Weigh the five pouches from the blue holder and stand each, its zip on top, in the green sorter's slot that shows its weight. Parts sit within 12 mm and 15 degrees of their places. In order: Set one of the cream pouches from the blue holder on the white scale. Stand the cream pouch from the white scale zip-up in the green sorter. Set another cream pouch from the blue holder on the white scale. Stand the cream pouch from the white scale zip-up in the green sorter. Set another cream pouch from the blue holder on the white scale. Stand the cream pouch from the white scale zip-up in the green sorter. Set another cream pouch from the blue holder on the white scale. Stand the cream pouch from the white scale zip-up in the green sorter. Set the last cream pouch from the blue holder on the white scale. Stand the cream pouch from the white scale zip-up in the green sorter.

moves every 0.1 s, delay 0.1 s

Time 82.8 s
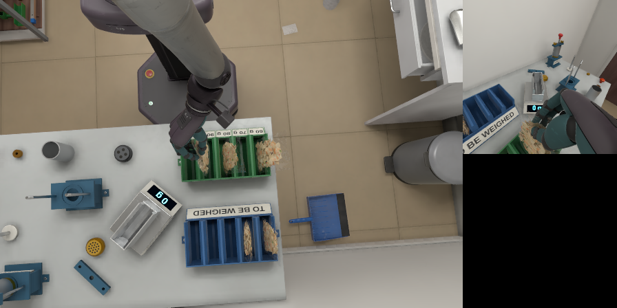C584 R483694273523589460413500450002t515538624i520555625m504554625r487550622l473552609e475564310

R499519503
R499519501
R499518501
R498517501
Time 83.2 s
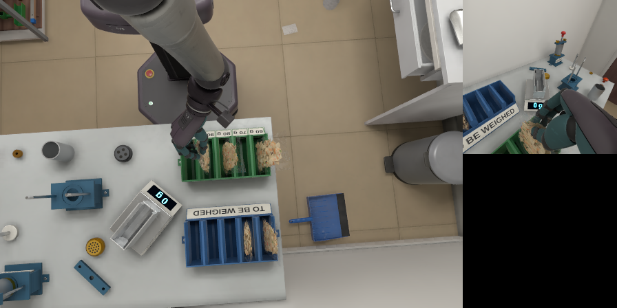C584 R483698273524589460415500448002t515538624i520555625m504554625r487550622l473552609e477569306

R499516500
R499517500
R499519500t501506498
R500522501
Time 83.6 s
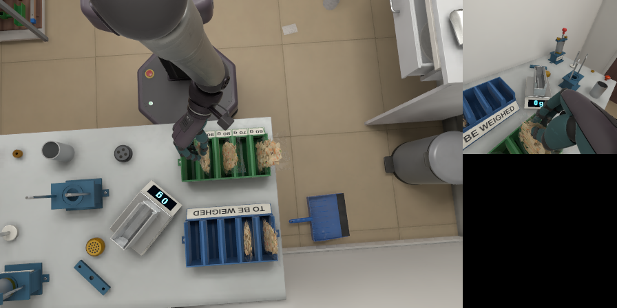C584 R483705273524589460415500448002t515538624i520555625m504554625r487550622l473552609e480575302

R501526501
R502529502
R502528502
R501524502
